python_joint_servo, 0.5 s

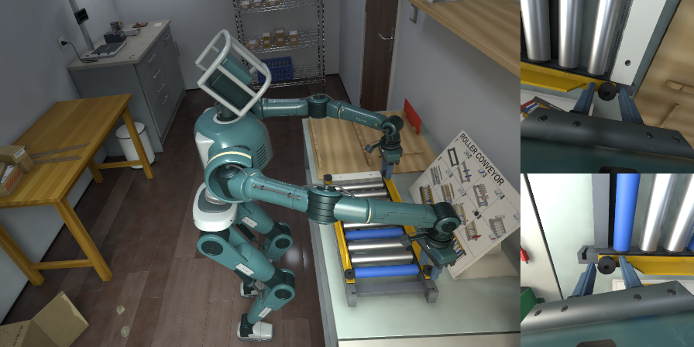R joints 100 38 -124 42 -63 78 165, 598 -426 89, 0 1 -100, -25 97 1, 42. L joints 88 0 -92 42 -90 88 -138, 598 29 89, 0 0 -100, -2 100 0, 43. Torso joints 342. Base. Camera 224 -1063 972, -8 79 -61, 99 2 -12
right.servo_j([1.743, 0.657, -2.158, 0.732, -1.106, 1.367, 2.873])
right.gripper.move(0.042)
left.servo_j([1.544, 0.009, -1.597, 0.730, -1.569, 1.535, -2.401])
left.gripper.move(0.043)
torso.move(0.342)
base.move(0.000, 0.000, 0.000)

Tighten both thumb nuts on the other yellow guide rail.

right.servo_j([1.764, 0.663, -2.135, 0.736, -1.131, 1.401, 2.615])
left.servo_j([1.573, 0.016, -1.586, 0.746, -1.554, 1.567, -2.128])
